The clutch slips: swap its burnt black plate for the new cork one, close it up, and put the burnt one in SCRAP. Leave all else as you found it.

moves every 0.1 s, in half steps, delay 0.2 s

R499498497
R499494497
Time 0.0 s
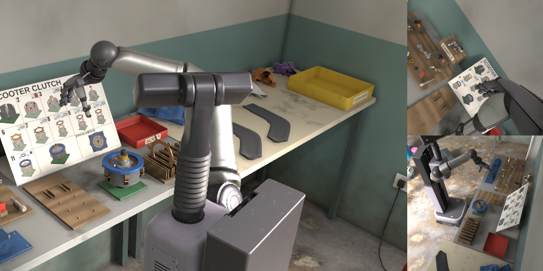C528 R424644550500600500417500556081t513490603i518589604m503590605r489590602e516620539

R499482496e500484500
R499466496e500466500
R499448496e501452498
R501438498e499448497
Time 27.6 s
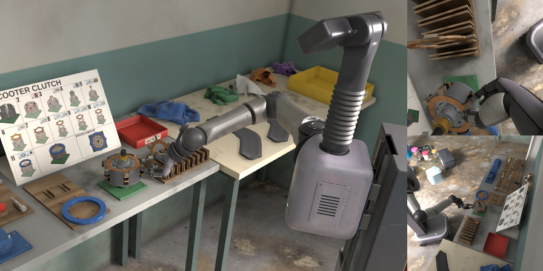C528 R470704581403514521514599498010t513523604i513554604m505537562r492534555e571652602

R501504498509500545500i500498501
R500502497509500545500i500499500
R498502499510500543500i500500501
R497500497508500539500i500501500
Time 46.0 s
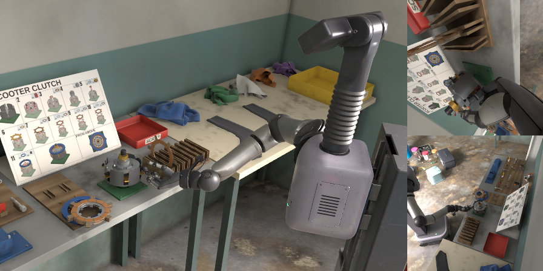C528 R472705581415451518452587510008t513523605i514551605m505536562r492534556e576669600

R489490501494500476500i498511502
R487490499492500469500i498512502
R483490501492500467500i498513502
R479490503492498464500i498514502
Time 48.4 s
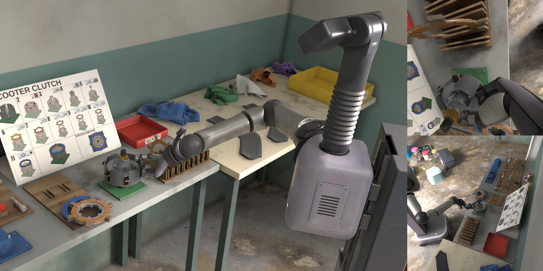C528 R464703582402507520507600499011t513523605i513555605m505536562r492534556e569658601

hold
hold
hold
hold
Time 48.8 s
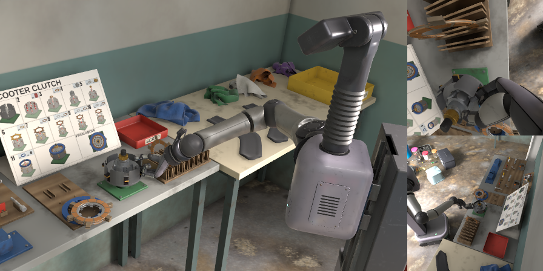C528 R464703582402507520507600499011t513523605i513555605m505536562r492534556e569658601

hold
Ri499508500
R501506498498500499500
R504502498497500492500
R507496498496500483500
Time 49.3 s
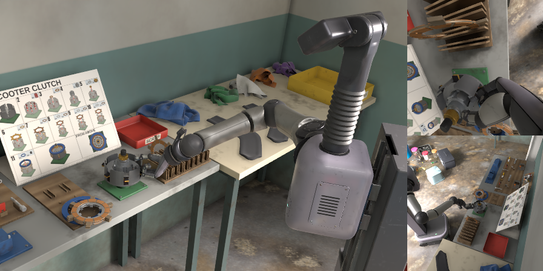C528 R464703582402507520507600499011t513523605i513555605m505536562r492534556e569657601

R515496498495500472500i499507501
R521496494493500465500e494488500
R525498493492500461500i500503501e489490498
R521498492492500458500e478492494
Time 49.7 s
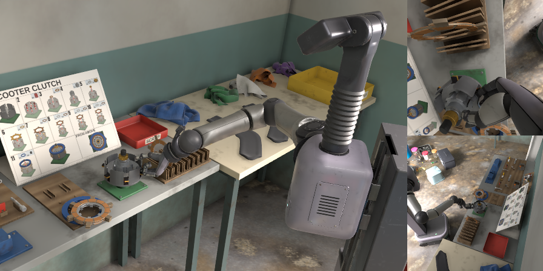C528 R466703582404518520518598497013t513523605i512560605m505536562r492534556e568655601

R517498493490500457500i501495500e473494492
R512502495491500455500i500494500
R511504496491500455500
R508506497492500458500
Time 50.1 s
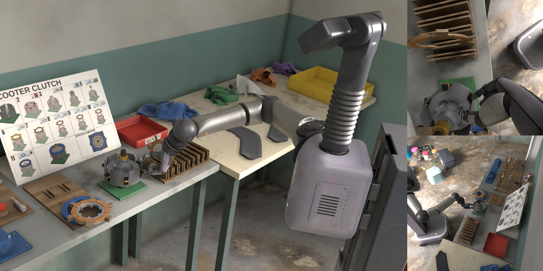C528 R470704582412544518543590491013t513523605i513560606m505536562r492534556e564654600

R504508495492500461500i500498499
R501508496494500468500i500499499
R500504497496500478500
R501500498498500490500
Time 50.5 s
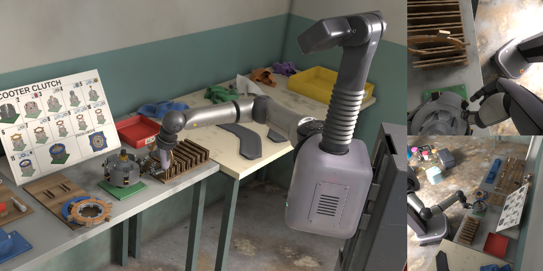C528 R471706581424564515562577487011t513523605i512556606m505536562r492534556e558654598

hold
hold
hold
hold
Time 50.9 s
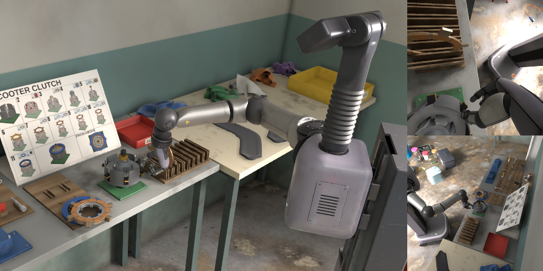C528 R471707581431571514569571486011t513523605i513555605m505536562r492534556e555654596

hold
hold
R501498496
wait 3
R492500501
R482502503
R476502503
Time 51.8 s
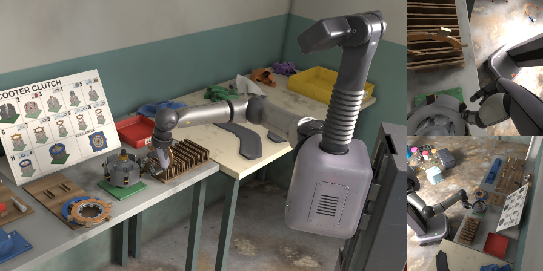C528 R471707581431571514569571486011t513523605i513555605m505536562r492534556e554654596

R479500503500502503500
R489498501502500513500
R500496500506500524500
R504498498508500533500
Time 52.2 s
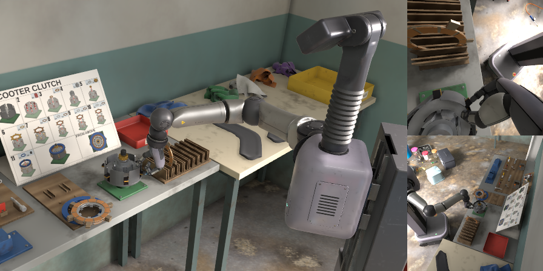C528 R468707581430570514569571486011t513523605i513556605m505536562r492534556e552654594

R504498498508500536500
R504498498508500542500i501497500
R504498498509500545500i501496500
R504498495509500548500i501494500
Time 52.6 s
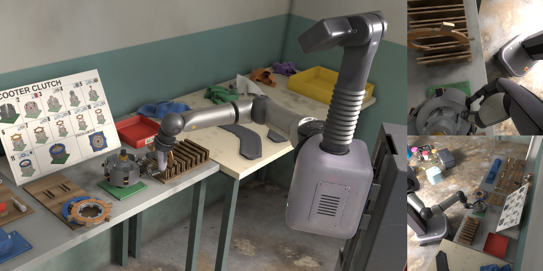C528 R469706582416552517551585490012t513523605i512559606m505536562r492534556e560654598

R503498497510500549500i501493499
R501498498510500549500i501492499
R500498497510500549500i501490498
R497498497510498549500i501490498
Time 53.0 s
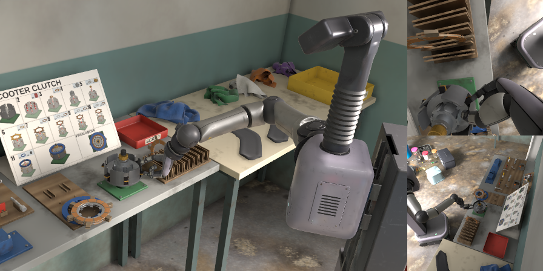C528 R470706581406529520529596494013t513523605i512560606m505536562r492534556e567655601

R494500498510498549500i502489498
R493502499510498549500
R494504500509500548500e517534496
R494502500510500546500i500500501
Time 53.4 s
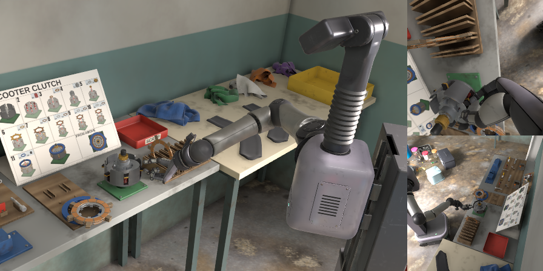C528 R471705581402500521500600500008t513523605i513551604m505536562r492534556e573657602

R498502499509500545500i499503501
R498500499508498539500i499505502
R497500497508498533500i499507502
R497500497506500529500i499508502
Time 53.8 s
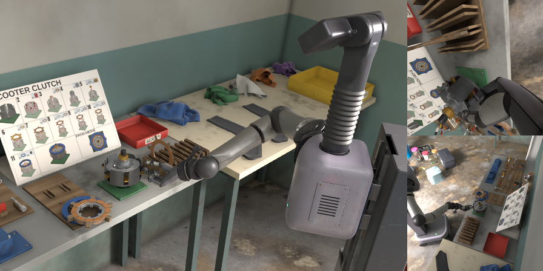C528 R471705581406473520473596505007t513523605i514548604m505536562r492534556e576663601

R497500497505500528500i499509501
R496500499506500532500i499509501
R496502499508500533500i499507501
R498500499504500517500
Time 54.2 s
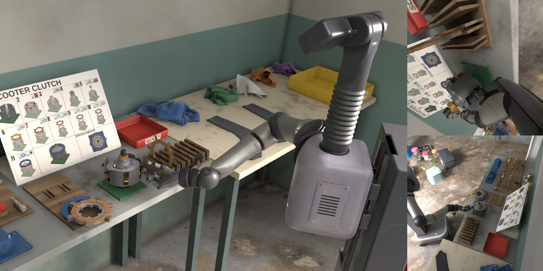C528 R472705581412456518456590509010t513523605i513555605m505536562r492534556e576667600

R494496500498500493500
R492492501495500475500i499503500
R490492499494500468500
R489492501493500465500
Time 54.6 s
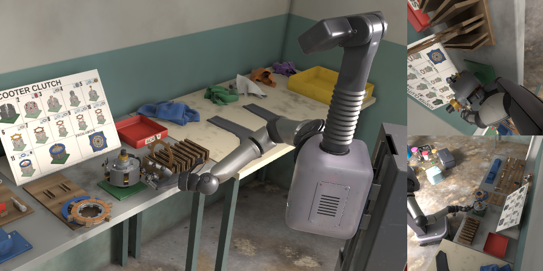C528 R472705581415450518451587510011t513523605i513556606m505536562r492534556e575670599

R486492501492500464500
R484492500493500462500
R483492501493500462500
R483494501492500461500
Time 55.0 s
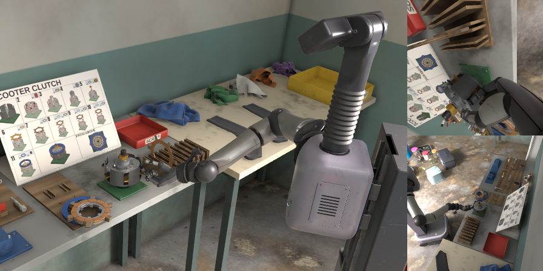C528 R470705581407470520471595506011t513523605i512556605m505536562r492534556e575665601

R483496501490500462500
R482496503492500464500
R480498501492498467500
R480500501494498476500
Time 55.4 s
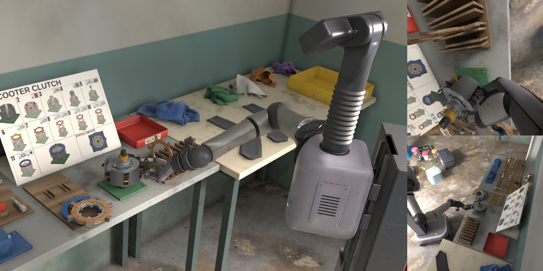C528 R467704582402496521496600501011t513523605i512556605m505536562r492534556e572659601

R482502500
R484504500498500493500
R486504501500500494500i500503500
hold
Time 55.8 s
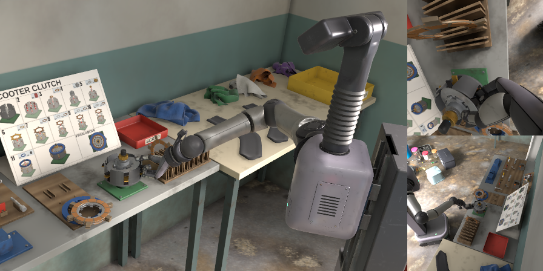C528 R464704582402506520506600499011t513523605i512556605m505536562r492534556e569657601

Rm500501500
R494504500500500503500
R498504499
R501504498m500500501
